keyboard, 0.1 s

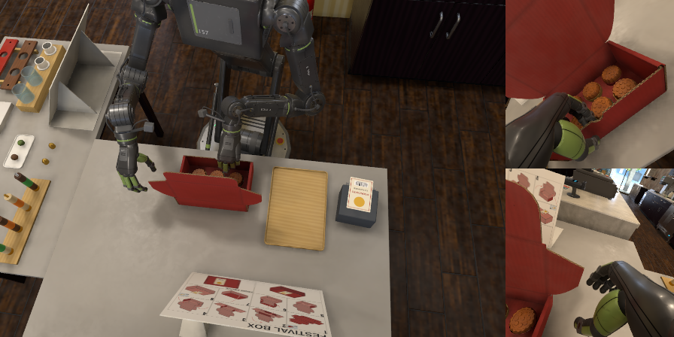R -378 1078 491, 33 94 -13, -33 -1 -94, 57, tips 15 11 124, 21 83 125, 4 83 125, -12 83 121, -27 85 109. L -136 1182 595, -1 100 -1, 19 1 98, 15, tips 15 -32 124, 24 -62 126, 6 -63 125, -10 -40 66, -22 -39 60. Base. Camera 2011, -3 90 43, 100 4 0

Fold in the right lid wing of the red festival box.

R> d3 f2 s8 e1 L> x1 index 0 3 0 middle 0 1 0
